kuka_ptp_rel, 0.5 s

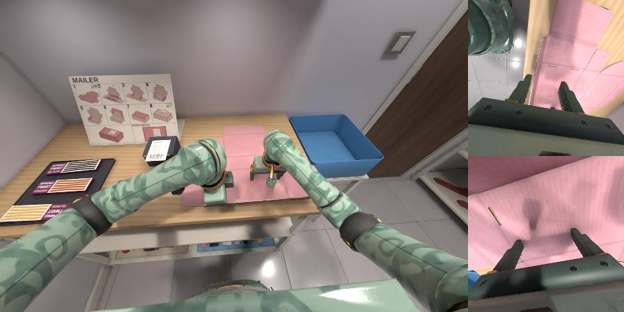R joints 35 18 -35 99 76 -133 88, 477 -158 16, 15 0 -99, 3 100 0, 95. L joints 54 15 -64 120 99 -139 45, 373 11 109, 20 -13 -97, 98 0 21, 56. Torso joints 360. Base. Head -5 49. Camera 134 -6 544, 66 -5 -75, -8 -100 0

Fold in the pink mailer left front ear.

L: PTP_REL {A1 -4.62, A2 6.46, A3 1.18, A4 6.27, A5 2.90, A6 3.45, A7 -0.93}
L: GRIP(0.0)
